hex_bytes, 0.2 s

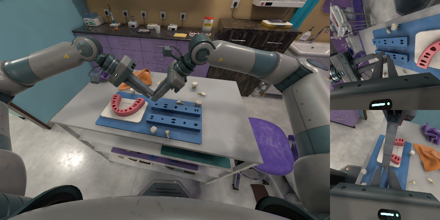R -46 352 370, -61 80 3, 5 0 100, 22. L -70 337 372, 69 72 -5, -71 69 17, 14. Base. Camera 515, 0 77 64, 100 0 0

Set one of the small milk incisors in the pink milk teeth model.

7F77F17BE7FE7E07DCD478038127AC7DB8067E0FF1800800800
